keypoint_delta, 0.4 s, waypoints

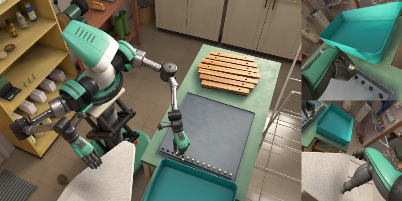R -358 1178 635, 0 100 0, 80 0 -61, 96, tips 15 -12 123, 21 106 124, 4 106 125, -12 107 122, -28 104 102. L 64 1374 747, -17 98 -11, -50 1 87, 1, tips 15 -36 124, 16 -59 125, 6 -44 71, -10 -40 63, -21 -40 56. Base. Camera 1449, -5 77 63, 100 6 0

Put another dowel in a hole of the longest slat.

R500500500t500500500i500500500m500500500r500500500l500500500 L500489499503499497498499505t500497499i500503499m500500500r500500501l500500501 B500500500
